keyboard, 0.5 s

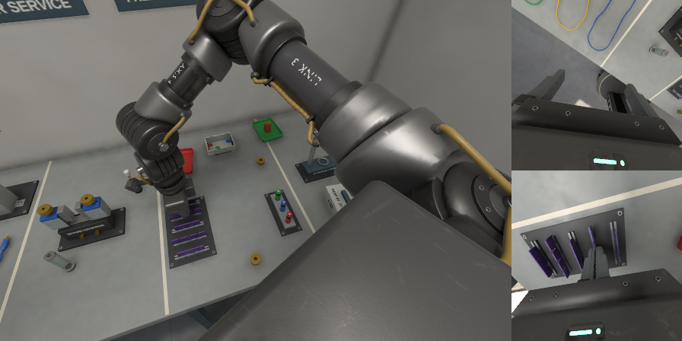R -192 551 319, 0 100 0, -32 0 95, 1. L -568 340 -4, 0 100 0, 77 0 64, 110. Base. Head -40 50. Camera 583, 0 76 64, 100 0 0

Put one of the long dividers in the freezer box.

R> d6 r57 w23 x1
